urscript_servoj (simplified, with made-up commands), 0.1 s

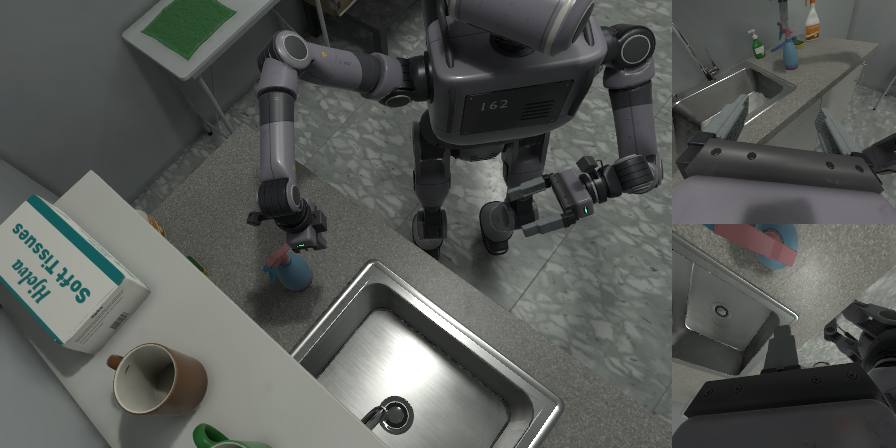R joints -13 134 2 85 -37 80 86, 412 -458 211, 4 15 -99, -100 -1 -4, 0. L joints 40 13 -27 120 -105 75 -37, 389 -33 200, 11 -95 -29, -95 -1 -33, 94. Torso joints 380. Camera 793 -303 1126, -42 -11 -90, 6 99 -15
right: servoj([-0.2353, 2.3325, 0.0401, 1.4874, -0.6458, 1.3881, 1.5001])
right: rq_move(255)
left: servoj([0.6975, 0.2186, -0.4689, 2.0925, -1.8311, 1.3003, -0.6396])
left: rq_move(0)
set_torso([0.380])

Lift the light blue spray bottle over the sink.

right: servoj([-0.2311, 2.3101, 0.0906, 1.4221, -0.6908, 1.4725, 1.2690])
right: rq_move(146)
left: servoj([0.6984, 0.2178, -0.4700, 2.0919, -1.8321, 1.3004, -0.6389])
